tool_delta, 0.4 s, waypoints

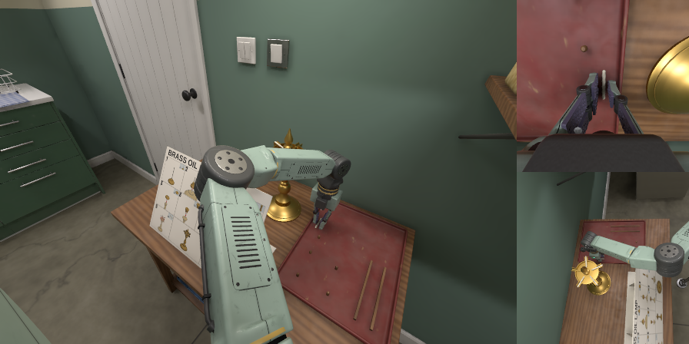R 221 590 508, 0 100 0, -80 0 60, 16. Base. Camera 614, 0 59 81, 100 0 0

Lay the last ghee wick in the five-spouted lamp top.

R500500502500500500492 B500500500
